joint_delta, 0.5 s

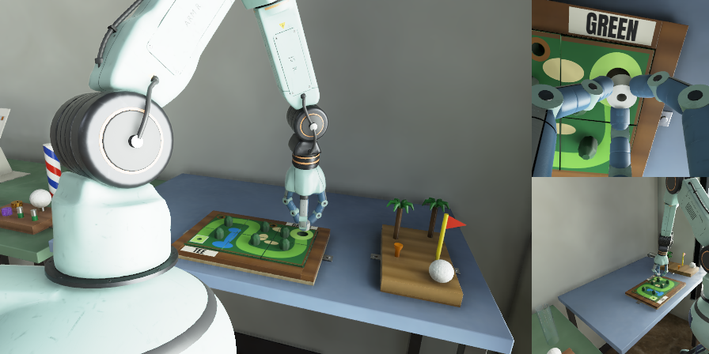R joints 44 27 124 38 17 49, 309 -297 61, 18 -6 -98, -61 -79 -6, 18, tips 0 -15 146, 15 9 145, -16 9 146. Torso joints 269. Base. Camera -491 -199 410, 96 0 -29, 1 -100 4

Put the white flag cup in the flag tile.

R499512503547488467499t500526484i469484477m534479471 B500500500
